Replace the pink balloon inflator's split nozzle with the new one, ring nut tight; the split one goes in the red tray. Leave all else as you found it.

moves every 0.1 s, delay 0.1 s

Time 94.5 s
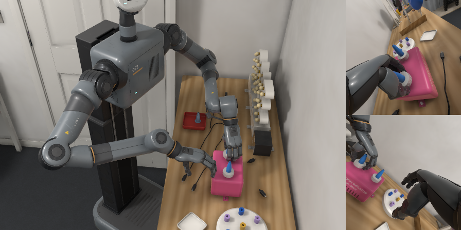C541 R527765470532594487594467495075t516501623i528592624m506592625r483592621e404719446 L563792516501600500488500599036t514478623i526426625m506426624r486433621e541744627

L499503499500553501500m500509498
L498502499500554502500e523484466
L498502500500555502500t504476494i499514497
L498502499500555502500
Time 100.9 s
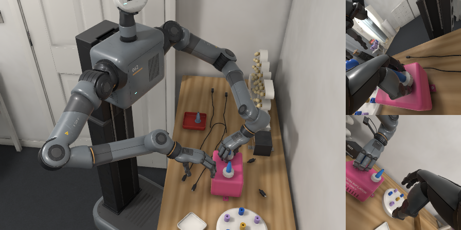C541 R527765469532594487594467494075t516501623i528592624m506592625r483592621e404719446 L563792514500600499595500530035t519479623i526426624m506428624r486432621e560728602

L498502502501530501500
L498502502501521500500t501467489m500508498
hold
Lt497467489
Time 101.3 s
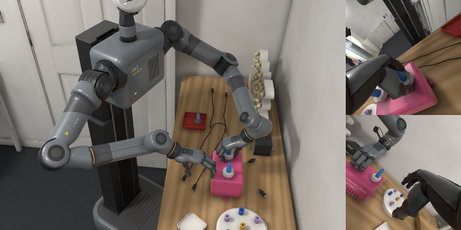C541 R527765469532594487594467494075t516501623i528592624m506592625r483592621e404719446 L563792514500600499600500496035t522479623i526426625m506430624r486432621e560727591

hold
L499502504501503500500
L499502503501512500500t497468490i498521495m500507498
L499502503501521500500
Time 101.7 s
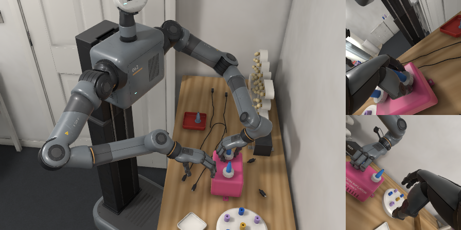C541 R527765469532594487594467494075t516501623i528592624m506592625r483592621e404719446 L563792514500600499600500494035t521479623i526426625m506429625r486432621e560727591

L499502503501519500500
Lt496469490m500506498
hold
L500502504t495470491m500505498
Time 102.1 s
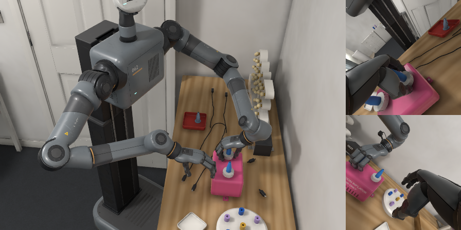C541 R527765469532594487594467494075t516501623i528592624m506592625r483592621e404719446 L562792514500600499597500476035t521479623i526425625m506430624r486432621e560726586

Lt497475493i499518496m500505498
Lt499489498i500507499m500503499
L499502502501501500500t501500500i500499500m500501500
L499502502501500500500t501501500i500498500m500499500r500499500
